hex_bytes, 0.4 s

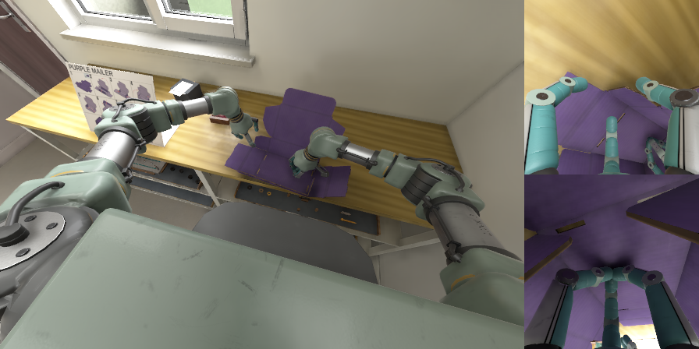R 146 646 407, -19 97 17, -93 -12 -35, 0, tips 0 -6 141, 4 5 142, -8 4 144. L -55 596 555, 27 94 20, 61 -33 72, 74, tips 0 45 147, 39 -22 146, -39 -22 147. Base. Head 15 59. Camera 659, 0 86 51, 100 0 0

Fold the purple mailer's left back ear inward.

800800800800800800FFF80080080080080080080080080079E7979408008008007B7800800800800800800800800800800800800800800
